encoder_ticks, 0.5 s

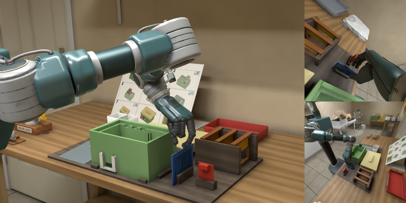R joints 103 29 -120 89 82 -98 147, 568 -196 131, -1 0 -100, 0 -100 0, 20, tips 15 29 124, 24 64 125, 6 64 125, -10 40 66, -22 39 60. Torso joints 688. Base. Camera -386 -819 553, 77 58 -25, 59 -80 -4
3218,2382,685,3056,2979,928,3716,20,15,29,124,24,64,125,6,64,125,-10,40,66,-22,39,60,688,0,0,2048

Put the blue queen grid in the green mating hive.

3210,2381,684,3049,2975,932,3716,20,15,29,124,24,64,125,6,64,125,-10,40,67,-21,39,60,688,0,0,2048
